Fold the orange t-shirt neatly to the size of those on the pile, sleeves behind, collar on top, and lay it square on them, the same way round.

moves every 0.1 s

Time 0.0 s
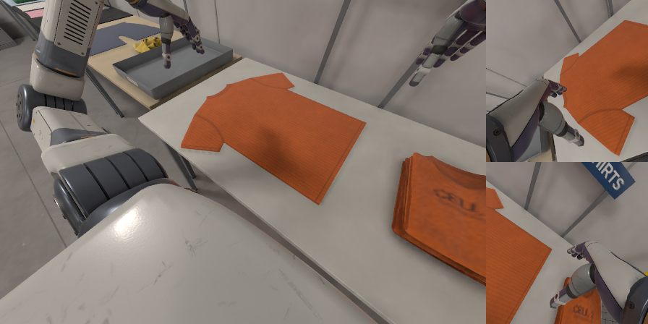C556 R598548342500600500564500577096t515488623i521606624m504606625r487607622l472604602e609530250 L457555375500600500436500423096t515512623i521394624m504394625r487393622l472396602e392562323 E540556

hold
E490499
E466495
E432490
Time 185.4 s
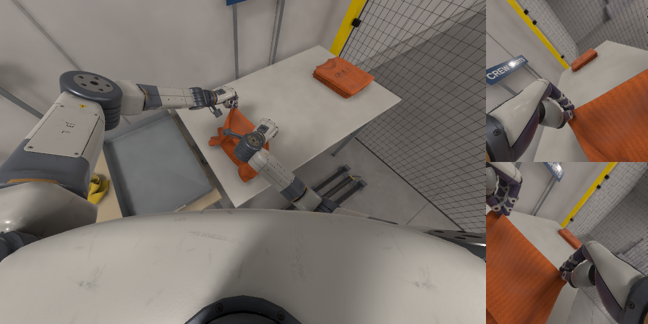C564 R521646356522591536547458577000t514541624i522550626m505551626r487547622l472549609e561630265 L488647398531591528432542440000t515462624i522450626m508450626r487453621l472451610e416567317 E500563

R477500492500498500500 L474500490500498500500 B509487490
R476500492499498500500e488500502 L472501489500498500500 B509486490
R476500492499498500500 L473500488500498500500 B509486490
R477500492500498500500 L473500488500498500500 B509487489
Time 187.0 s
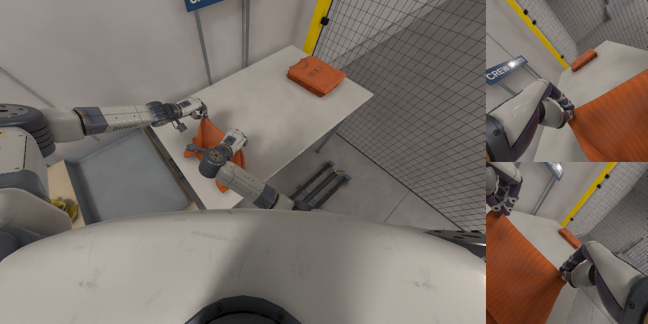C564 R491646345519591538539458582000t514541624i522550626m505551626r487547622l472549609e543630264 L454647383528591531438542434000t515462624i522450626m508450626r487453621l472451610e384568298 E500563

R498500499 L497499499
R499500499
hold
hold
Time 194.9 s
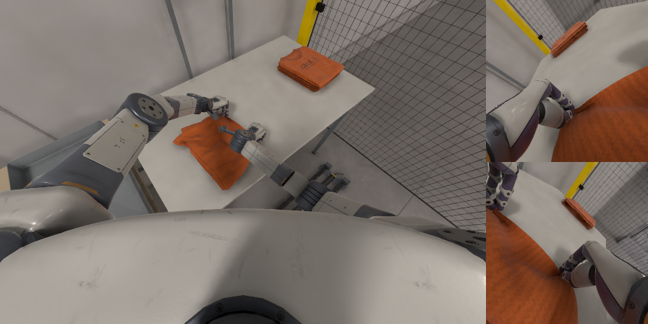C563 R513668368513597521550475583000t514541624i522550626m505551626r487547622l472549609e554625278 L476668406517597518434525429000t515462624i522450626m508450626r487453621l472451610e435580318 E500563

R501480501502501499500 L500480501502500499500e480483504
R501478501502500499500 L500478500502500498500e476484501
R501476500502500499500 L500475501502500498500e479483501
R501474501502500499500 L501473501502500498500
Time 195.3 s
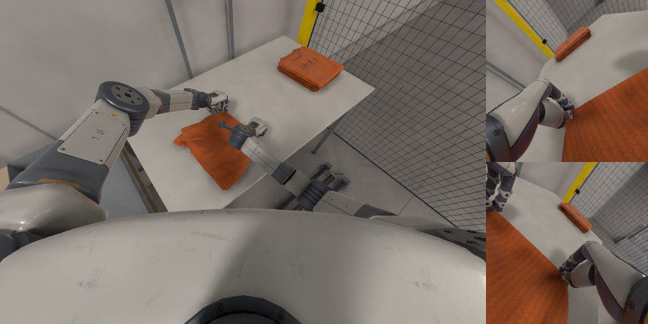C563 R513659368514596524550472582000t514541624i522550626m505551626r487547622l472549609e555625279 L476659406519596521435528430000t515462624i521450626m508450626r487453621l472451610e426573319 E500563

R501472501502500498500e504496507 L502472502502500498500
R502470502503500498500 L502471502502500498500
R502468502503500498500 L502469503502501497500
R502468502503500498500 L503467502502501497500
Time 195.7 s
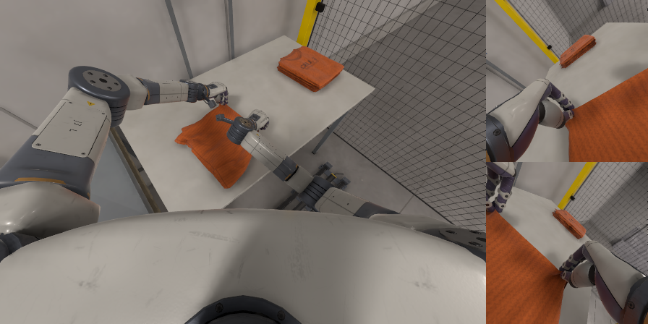C563 R514647369516595528549468581000t514541624i522550626m505551626r487547622l472549609e556623281 L477647407522595524435532431000t515462624i521450626m508450626r487453621l472451610e420565319 E500563

R502466503503500498500 L503465503502501497500
R503465504503500498500 L504465504503500497500
R505463505503500498500e504491513 L505464506503500497500
R506463506504500498500 L507463507503500497500
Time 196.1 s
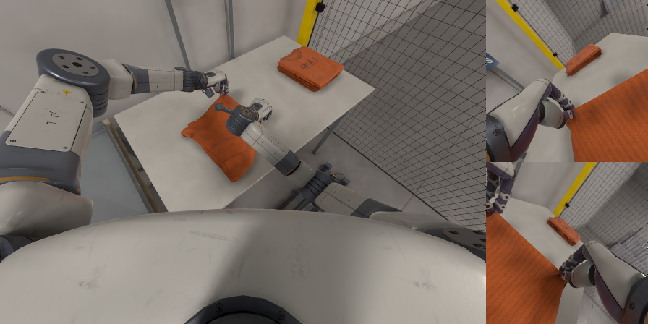C563 R515633370519593532548463579000t514541624i522550626m505551626r487547622l472549609e557621285 L478633409526593527436538433000t515462624i521450626m508450626r487453621l472451610e416556319 E500563

R508464507504500497500 L508463508503501497500
R509464508503500497500 L509464508503501497500
R510463509503500498500 L509464510503500497500
R511464511504500498500 L511464511503500497500
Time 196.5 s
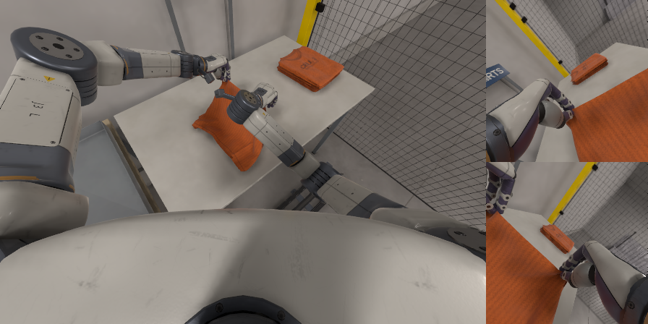C563 R519618374522591536547458578000t514541624i522550626m505551626r487547622l472549609e558617290 L482618413530590531438543435000t515462624i521450626m508450626r487453621l472451610e417549319 E500563

R512465511504500498500e508487515 L512464512503500497500
R513466512504499498500 L514466512503501498500
R514467512503499498500 L514467513503501497500
R515469512503500498500 L515468513503500497500
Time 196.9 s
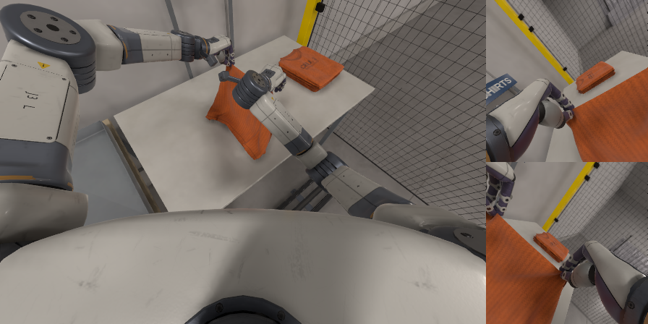C563 R524604379524588541545452576000t514541624i522550626m505551626r487547622l472549609e561612296 L487604418533588534439548437000t515462624i521450626m508450626r487453621l472451610e421543320 E500563

R515470512503500498500 L515470513503500497500
R514472513504500498500 L515472513503500498500
R514475512504500498500 L514475512502500498500
R515476512503500498500e509487510 L515476512502500498500e516500503
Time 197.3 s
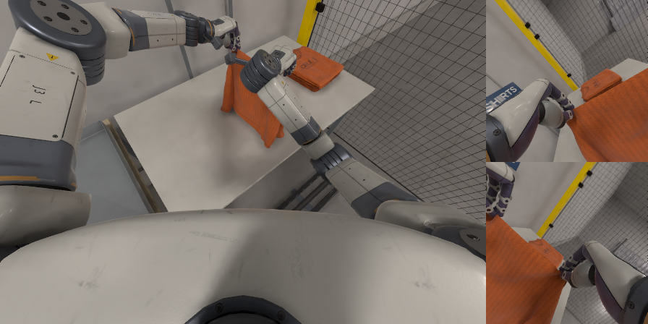C563 R530592384526585545543448573000t514541624i522550626m505551626r487547622l472549609e563607300 L493592423536585537441552439000t515462624i521450626m508450626r487453621l472451610e428539321 E500563

R515478511503500498500e510487509 L515477512503500498500e515504503
R514479511 L514479511503500498500e515505504
R512481509502500499500 L513482510502501498500e516506501
R511482509502500499500 L511483509502500498500
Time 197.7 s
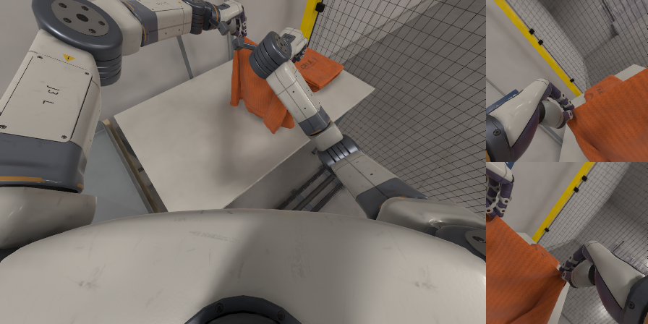C563 R536584388528583548542445572000t514541624i522550626m505551626r487547622l472549609e567602304 L499584428539583540442556441000t515462624i521450626m508450626r487453621l472451610e435541322 E500563

R510485508502500499500 L510485509502500498500
R509487507502500499500 L509486507
R506492504 L505492504501500499500
hold
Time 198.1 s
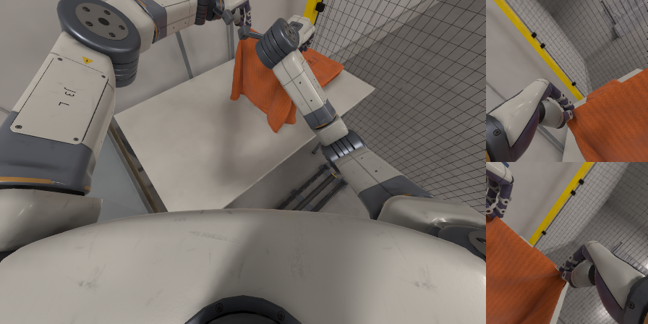C564 R539578391529582549542443570000t514541624i522550626m505551626r487547622l472549609e568599306 L503578431540582541443558442000t515462624i521450626m508450626r487453621l472451610e440542322 E500563

L500500500
hold
hold
hold
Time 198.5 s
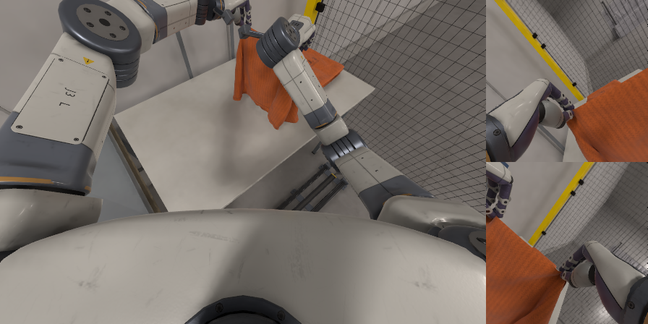C564 R539578391529582550542442570000t514541624i522550626m505551626r487547622l472549609e568599306 L503578431541581542443558442000t515462624i521450626m508450626r487453621l472451610e441542323 E500563

B504495500
B512485500
B521474500
B530464500
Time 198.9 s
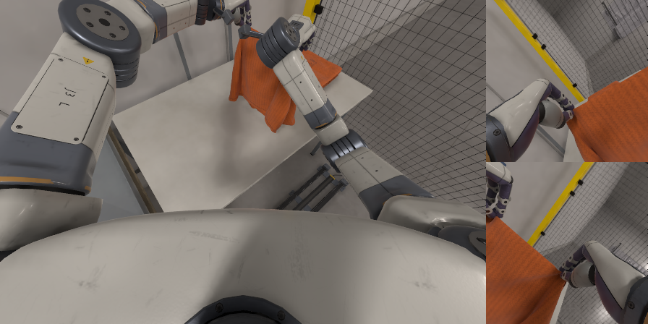C563 R540577392530581550541442570000t514541624i522550626m505551626r487547622l472549609e570600307 L503577431541581542443559442000t515462624i521450626m508450626r487453621l472451610e442542324 E500563

B535457501
B538451501
B539451501
B537454500
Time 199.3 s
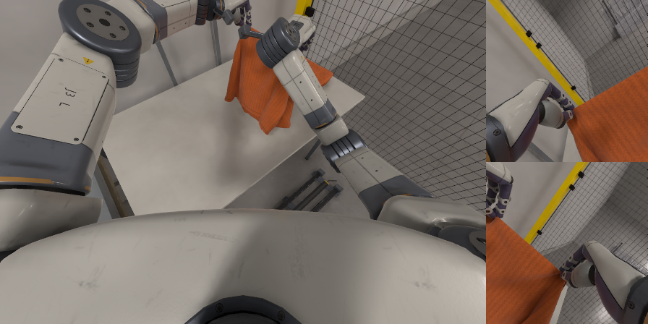C564 R539578391529582549542443570000t514541624i522550626m505551626r487547622l472549609e568599305 L503578431540581542443558442000t515462624i521450626m508450626r487453621l472451610e440542322 E500563

B532459500
B526467500
B519478501
B509490501
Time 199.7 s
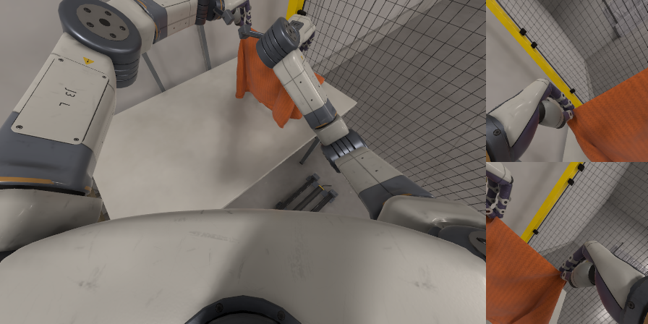C564 R539579391529582549542443571000t514541624i522550626m505551626r487547622l472549609e567599305 L503579430540582541443558442000t515462624i521450626m508450626r487453621l472451610e439542322 E500563

hold
hold
hold
hold
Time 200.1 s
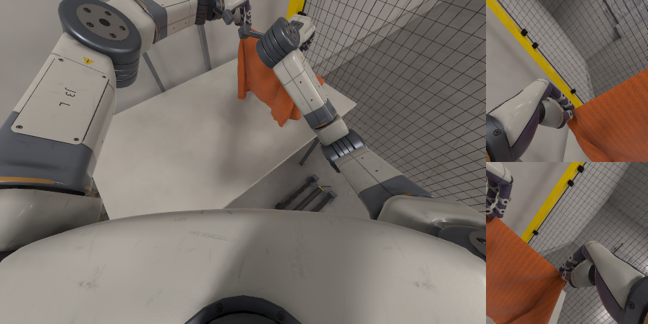C563 R539578392529582550541442570000t514541624i522550626m505551626r487547622l472549609e569600306 L503578431541581542443558442000t515462624i521450626m508450626r487453621l472451610e441542323 E500563

R503502502500500500500
hold
hold
hold
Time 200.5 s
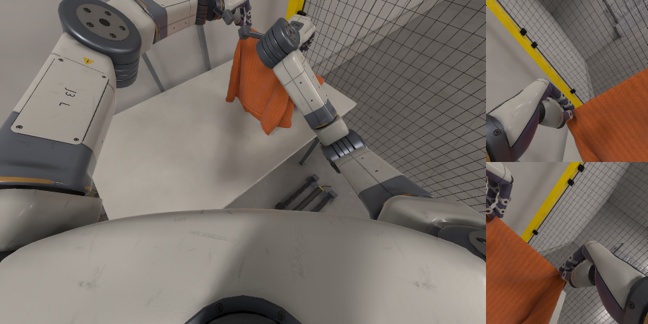C564 R539578391529582550541442570000t514541624i522550626m505551626r487547622l472549609e568600305 L503578431540581542443558442000t515462624i521450626m508450626r487453621l472451610e440542322 E500563

hold
hold
hold
hold
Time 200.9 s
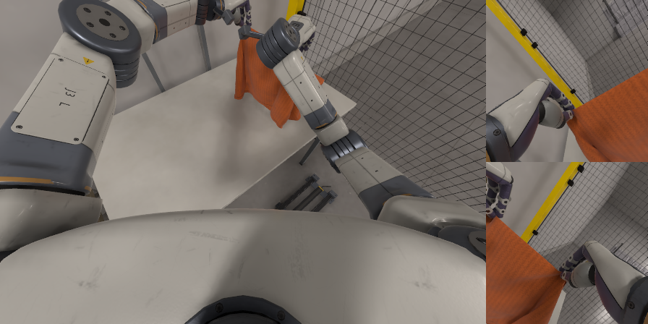C564 R539578391529582550541442570000t514541624i522550626m505551626r487547622l472549609e568600305 L503578431541581542443558442000t515462624i521450626m508450626r487453621l472451610e440542322 E500563

hold
hold
hold
hold
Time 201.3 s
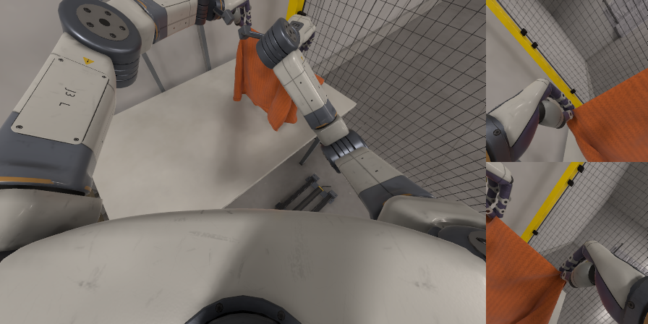C563 R539578391529582550541442570000t514541624i522550626m505551626r487547622l472549609e569600306 L503578431541581542443558442000t515462624i521450626m508450626r487453621l472451610e441542323 E500563

hold
hold
hold
hold
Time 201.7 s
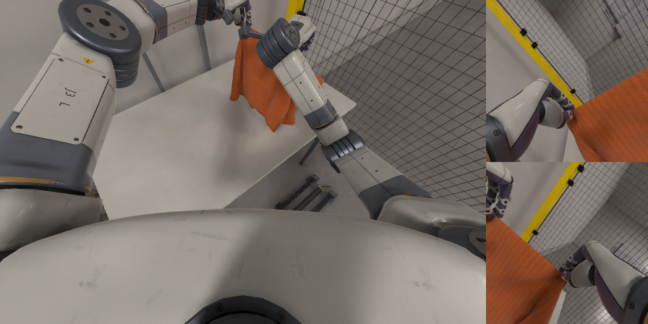C564 R539578391529582550541442570000t514541624i522550626m505551626r487547622l472549609e568600305 L503578431541581542443558442000t515462624i521450626m508450626r487453621l472451610e441542323 E500563

hold
hold
hold
hold
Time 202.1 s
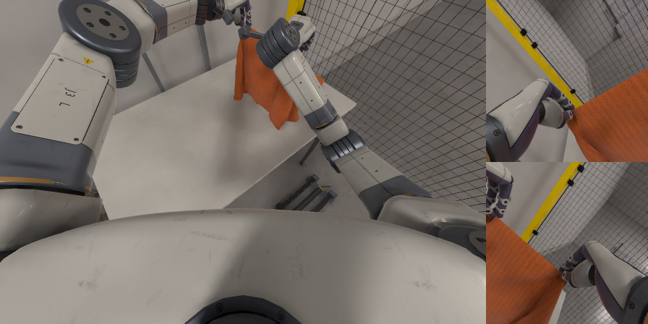C564 R539578391529582550541442570000t514541624i522550626m505551626r487547622l472549609e568600305 L503578431541581542443558442000t515462624i521450626m508450626r487453621l472451610e441542323 E500563

hold
hold
hold
hold
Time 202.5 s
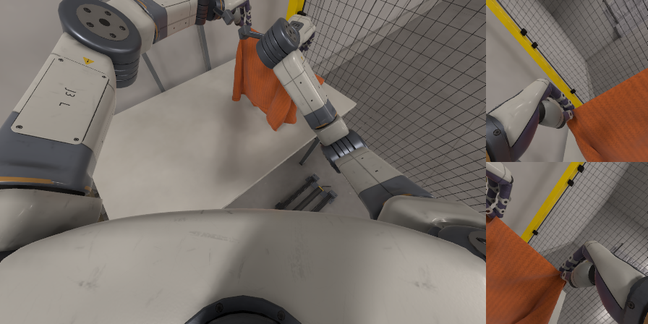C563 R539578391529582550541442570000t514541624i522550626m505551626r487547622l472549609e568600305 L503578431541581542443558442000t515462624i521450626m508450626r487453621l472451610e441542323 E500563

hold
hold
hold
hold
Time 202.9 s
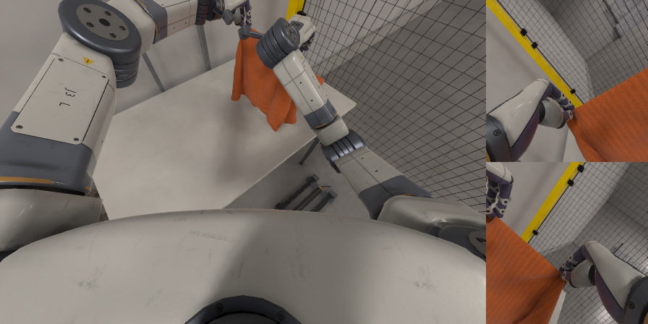C563 R539578391529582550541442570000t514541624i522550626m505551626r487547622l472549609e568600305 L503578431541581542443558442000t515462624i521450626m508450626r487453621l472451610e441542323 E500563

hold
hold
hold
hold
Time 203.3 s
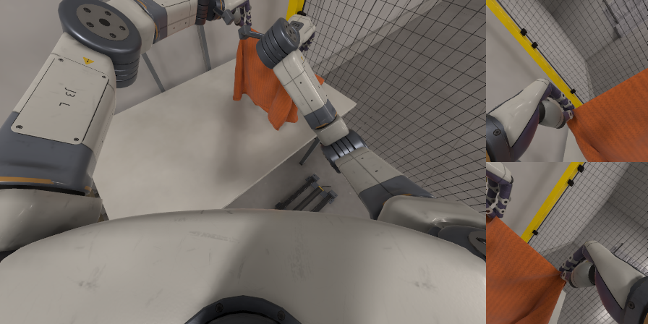C563 R539578391529582550541442570000t514541624i522550626m505551626r487547622l472549609e568600305 L503578431541581542443558442000t515462624i521450626m508450626r487453621l472451610e441542323 E500563

hold
hold
hold
hold
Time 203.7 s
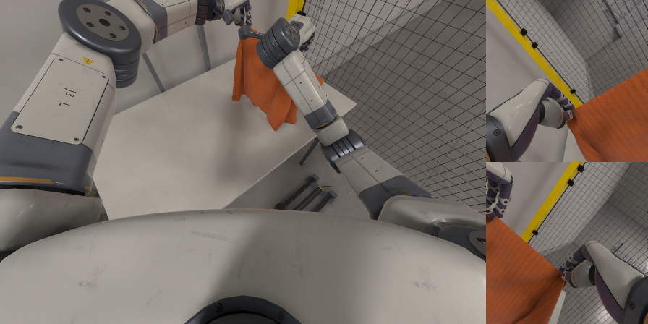C563 R539578391529582550541442570000t514541624i522550626m505551626r487547622l472549609e568600305 L503578431541581542443558442000t515462624i521450626m508450626r487453621l472451610e441542323 E500563

hold
hold
hold
hold
